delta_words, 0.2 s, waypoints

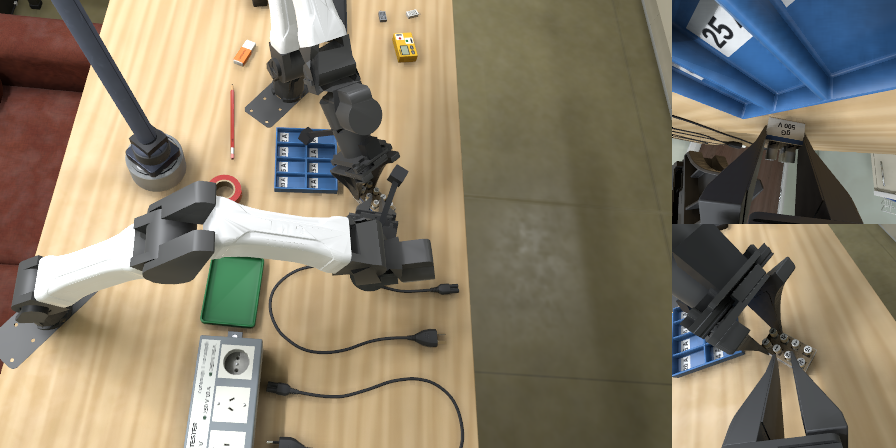R 152 868 459, 14 67 73, 99 -2 -16, 15. L 137 922 513, 46 72 -51, 75 0 66, 35. Camera 942, 9 90 43, 100 -9 0

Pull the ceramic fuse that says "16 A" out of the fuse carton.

R tipaway 0 L left 4 near 5 ccw 10 close 10
